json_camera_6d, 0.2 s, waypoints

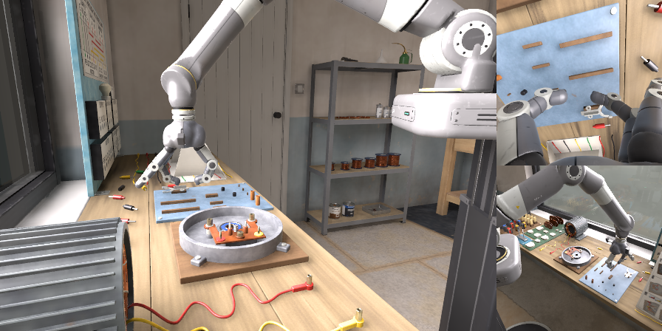R -170 50 849, 0 97 23, -100 2 -5, 38, tips 0 -32 158, 30 123 159, 0 29 160, -30 124 157. Base. Camera 286, 0 -98 -22
{"arm": {"position": [-0.170, 0.050, 0.849], "rotation": [0.054, 0.227, -0.972, -0.999, 0.017, -0.051], "gripper": 0.038, "thumb": [0.000, -0.032, 0.158], "index": [0.030, 0.123, 0.159], "middle": [0.000, 0.029, 0.160], "ring": [-0.030, 0.124, 0.157]}, "base": [0.000, 0.000, 0.000]}

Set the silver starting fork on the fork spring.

{"arm": {"position": [-0.194, 0.043, 0.896], "rotation": [0.227, 0.216, -0.950, -0.974, 0.050, -0.221], "gripper": 0.038, "thumb": [0.000, -0.032, 0.158], "index": [0.030, 0.125, 0.156], "middle": [0.000, 0.029, 0.160], "ring": [-0.030, 0.124, 0.157]}, "base": [0.000, 0.000, 0.000]}
